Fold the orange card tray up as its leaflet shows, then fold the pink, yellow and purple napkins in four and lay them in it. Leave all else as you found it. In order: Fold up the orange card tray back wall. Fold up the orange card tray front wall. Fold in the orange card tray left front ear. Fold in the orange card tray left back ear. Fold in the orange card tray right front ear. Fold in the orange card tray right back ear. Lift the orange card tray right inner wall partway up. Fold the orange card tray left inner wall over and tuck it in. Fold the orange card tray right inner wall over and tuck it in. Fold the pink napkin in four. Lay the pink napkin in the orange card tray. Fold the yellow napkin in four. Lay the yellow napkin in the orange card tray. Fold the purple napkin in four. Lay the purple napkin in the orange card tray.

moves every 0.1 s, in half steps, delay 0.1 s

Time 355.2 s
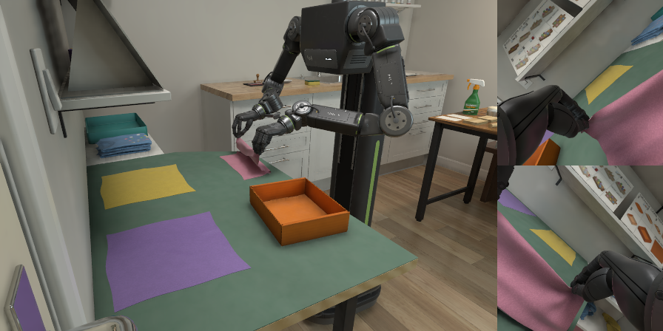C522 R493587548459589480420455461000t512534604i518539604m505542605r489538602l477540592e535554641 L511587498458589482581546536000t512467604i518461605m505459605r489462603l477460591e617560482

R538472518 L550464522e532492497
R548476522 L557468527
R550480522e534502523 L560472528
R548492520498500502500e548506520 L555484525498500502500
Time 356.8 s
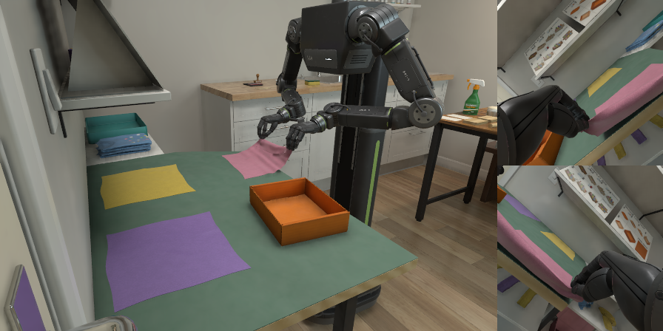C522 R519594559453585477424448462000t512534604i518538604m505542605r489538602l477540592e553552652 L541590512452585479577552535000t512467604i518461605m505459605r489462603l477460591e641553486

R511512504
hold
hold
hold
hold
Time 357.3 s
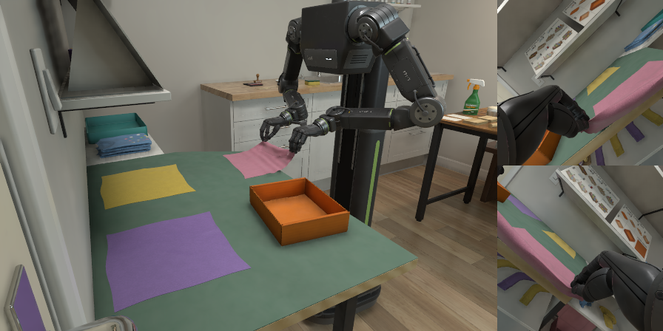C522 R521596560453585477424447462000t512534604i518538604m505542605r489538602l477540592e554552653 L543592512452585479577553535000t512467604i518461605m505459605r489462603l477460591e642552486

hold
R500500500
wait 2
R489494496 L489492494498500500500
R480488491 L476482488
R472484489 L467476485
R471484487500500502500 L463474484500500502500
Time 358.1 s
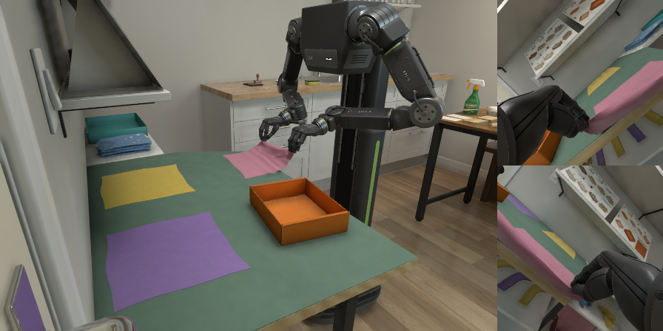C522 R519596559453585477424447462000t512534604i518538604m505542605r489538602l477540592e554552652 L541591512452585478577553535000t512467604i518461605m505459605r489462603l477460591e641553486

R469484485 L460480480
R469488485498502502500e480506487 L456484479498500502500
R467490483498500502500 L454488477498500502500
R467494483498500502500 L452488478499500504500
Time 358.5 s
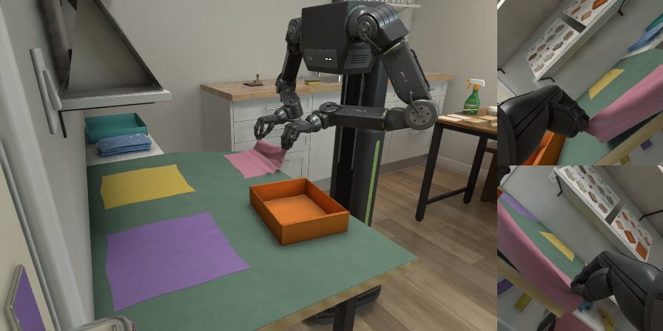C522 R514593557452584477424446463000t512534604i518538604m505542605r489538602l477540592e551553650 L534587509451585478577553535000t512467604i518461605m505459605r489462603l477460591e637555485

R467496485497500505500 L452494478499500504500
R469500487497500505500 L454502477497500505500
R469502487497500507500 L454506477497500507500e462510492
R469502487 L454508477497500507500
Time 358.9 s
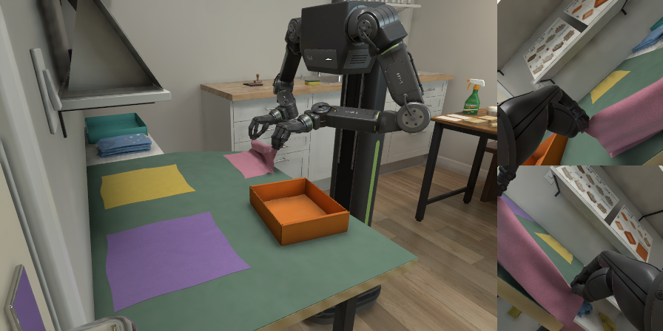C522 R508593554450583476425444464000t512534604i518538604m505542605r489538602l477540592e548554648 L525586505450583477576555534000t512467604i518461605m505459605r489462603l477460591e631558485

R473504486497500507500 L456512479497500507500
R476506488497500507500 L460516480497500507500
R480508489495500509500 L462518482497500509500
R480508491495500507500 L467520483497500509500
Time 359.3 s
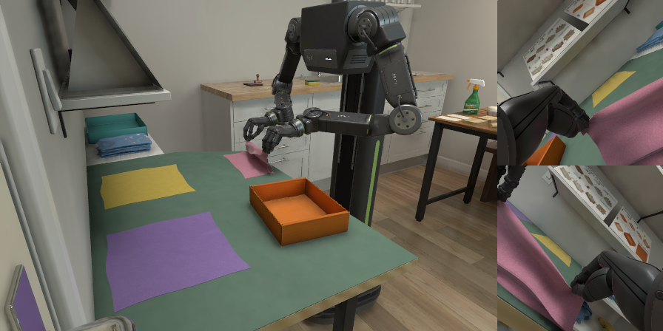C522 R503593552447581474427441464000t512534604i518538604m505542605r489538602l477540592e546555646 L517588501447581475574559533000t512467604i518461605m505459605r489462603l477460591e625559484

R481508493495500507500 L469524485497500507500
R483510493497500507500 L474528488497500507500
R485510492497500507500 L474530488497500505500
R487510494 L478530490497500505500
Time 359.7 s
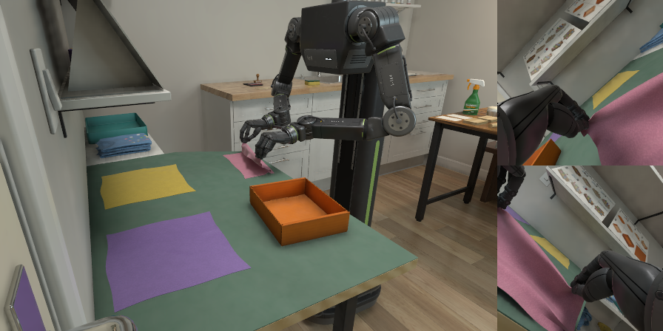C522 R499595550444578472430437466000t512534604i518538604m505542605r489538602l477540592e546556644 L511593498443578474571563532000t512467604i518461605m505459605r489462603l477460591e621561485

R491506495 L485520492
R496504499498500502500 L493510495
L500502498500500502500
hold
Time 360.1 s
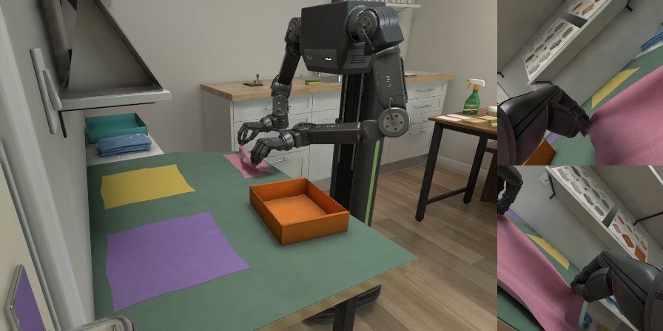C522 R497596549442577472431436467000t512534604i518538604m505542605r489538602l477540592e545557642 L508597497442577473570564531000t512467604i518461605m505459605r489462603l477460591e618562486

hold
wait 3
R504498501
hold
hold
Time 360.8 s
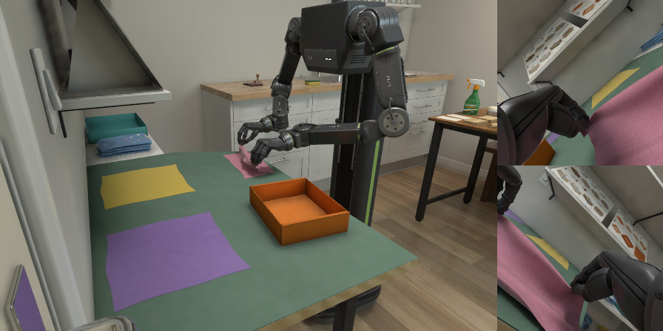C522 R497596549442576471432435467000t512534604i518538604m505542605r489538602l477540592e545557642 L508597497441576473569565532000t512467604i518461605m505459605r489462603l477460591e618562486

hold
hold
R498486498503500495500 L498488498501500496500
R491474495505500491500 L495478497503500491500
R483476493506500489500 L491480495504500489500
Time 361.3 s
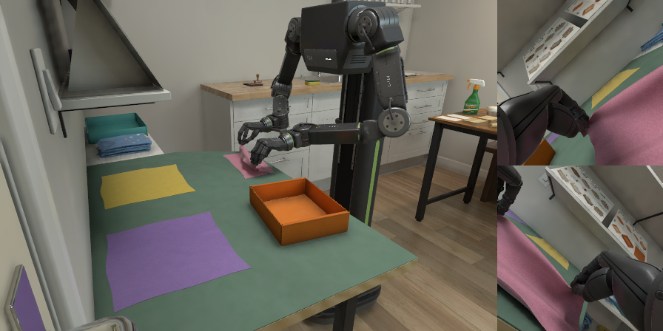C522 R497596549442577472431436466000t512534604i518538604m505542605r489538602l477540592e545557642 L508596497442577473570564532000t512467604i518461605m505459605r489462603l477460591e618562486

R474488490506500489500 L487490496504500489500
R469498487507500491500e471500487 L485498494505500491500
R471502487504500489500 L485502494506500489500
R482512491506500487500 L491512495508500487500
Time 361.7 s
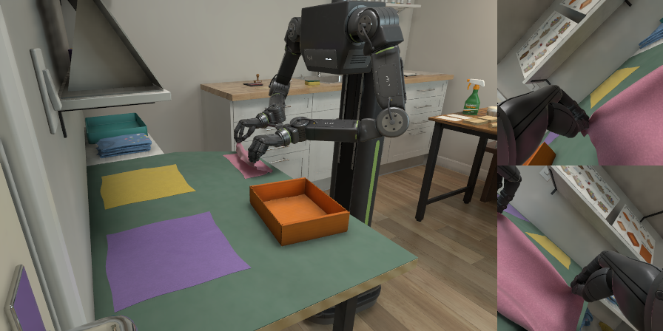C522 R493594548447581475427442464000t512534604i518538604m505542605r489538602l477540592e542557641 L506594496447581475574559533000t512467604i518461605m505459605r489462603l477460591e615562485

R498522498508500485500 L498522498507500483500
R511528504508500485500 L506528501508500485500
R520528509508500487500 L509528505506500487500e492496491
R522526510506500489500 L511526504506500489500e495496493
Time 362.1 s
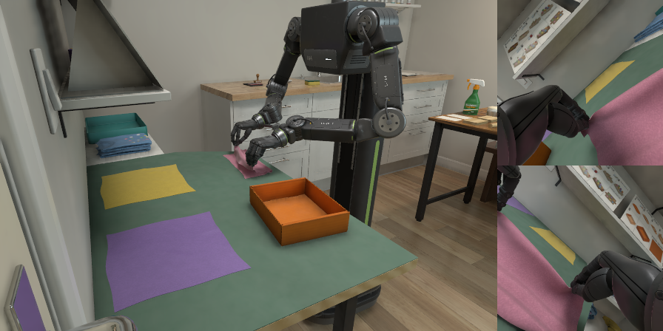C522 R491597547455586478422450462000t512534604i518539604m505542605r489538602l477540592e539557640 L505598495454586479579550536000t512467604i518461605m505459605r489462603l477460591e613562484

R524526510506500489500 L509524505506500489500
R529528513504500489500 L513524504504500489500
R531530515504500489500 L515524506504500489500
R524522512
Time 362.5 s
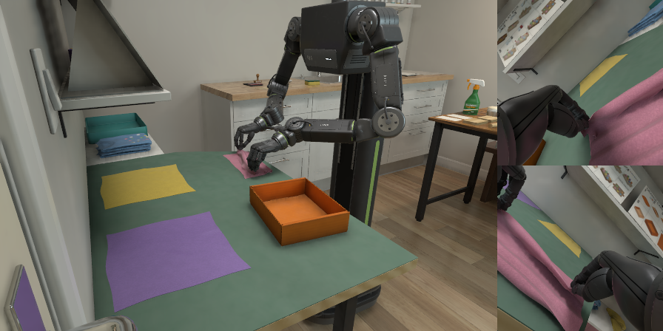C522 R495602549461590481419456461000t512534604i518539604m505542605r489538602l477540592e541557640 L507602496460590482582544537000t512467604i518461605m505459605r489462603l477460591e612561483

L507508503
hold
hold
hold
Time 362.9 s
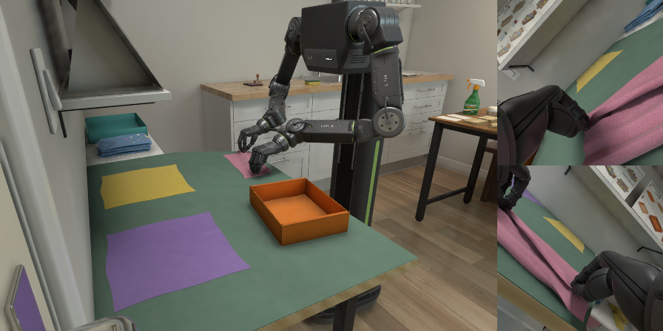C522 R498605550463591482418459460000t512534604i518539604m505542605r489538602l477540592e542557641 L508605497463591483583541538000t512467604i518460605m505459605r489462603l477460591e612561484

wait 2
R502498502t505529485 L502498500t505471484i497517491
R502496502t503520491i498493496m498496497r499506501l498505501 L502496500t503480490i499509495m499502498r500494500l498495501
R502494502502500498500t501500499i500508501m499508500r499513501l498512501 L502494500502500500500t501499498i500493500m499490500r499485501l498488502
R502492502t501486500i500519501m499515500r499523501l500520500 L502492500502500498500t500514501i499482501m499483501r499478501l500480501
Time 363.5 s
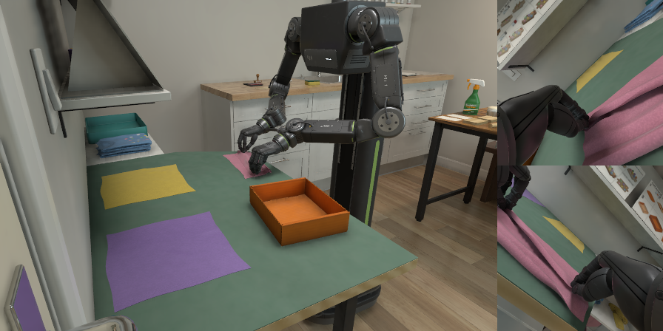C522 R498605550463591482418459460000t512535604i518540605m505542605r489539602l477541592e542557641 L508605497463591483583541538000t513466604i519460605m505458605r489461602l477459591e612561484

R500490500503500495500t502482501i501519500m500514500r500514500 L500490500503500495500t500518502i497480501m499485501r500485500l500485500
R500486498503500495500t501483501i500515500m499513500r502507499 L500488500503500493500t500517502i497484500m499489501r501494499l501492499
R495480497503500493500t500492501i500506500m499507500r501504499l501505500 L498480498503500493500t500507500i498493500r501496499l501495499
R493472495505500491500t500498500m500503500 L495472497503500491500i499498500m500498500
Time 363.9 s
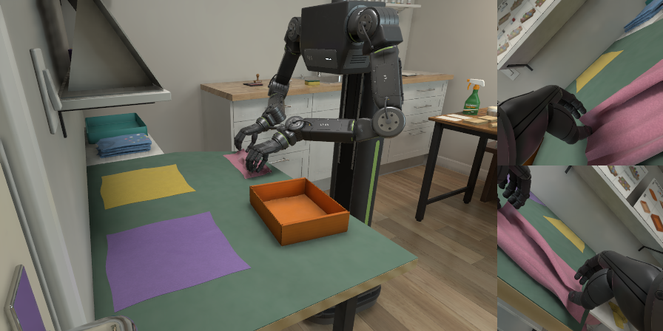C522 R498603550466593484417462460025t513520604i518559605m504557605r489557603l476560592e541557641 L508603497465592484584538539026t513480605i519441606m503442605r489442603l476441592e612561483

R489462494504500489500e469492497 L493462497505500491500
R487456494505500491500 L491456497505502491500
R489466496503498493500 L493468497503502493500i500501500
L498482498
